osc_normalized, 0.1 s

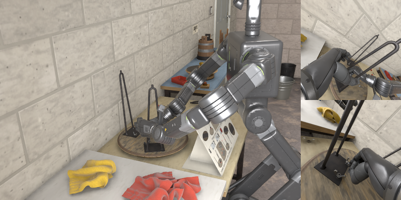R 465 -22 44, 26 18 -95, 91 29 31, 0, tips 22 44 81, 16 54 126, 6 44 75, -10 40 66, -22 39 60. L 452 105 218, -19 -95 -23, -98 19 4, 80, tips 15 1 124, 21 -94 125, 4 -94 126, -13 -95 122, -27 -95 107. Base. Camera 380 1360 818, 5 -93 -37, -100 -4 -4

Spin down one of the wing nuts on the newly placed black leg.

[0.010, 0.045, -0.002, 0.000, 0.000, 0.000, 1.00, 0.000, 0.000, 0.000, 0.001, -0.009, -0.001, 0.000, 0.000, 0.000, 0.000, 0.000, 0.000, 0.000, 0.000, 0.000, -0.001, -0.003, 0.001, 0.000, 0.000, 0.000, -0.66, 0.000, 0.000, 0.000, 0.000, 0.000, 0.000, 0.000, 0.000, 0.000, 0.000, 0.000, 0.000, 0.000, 0.000, 0.000, 0.000, 0.000, 0.000]
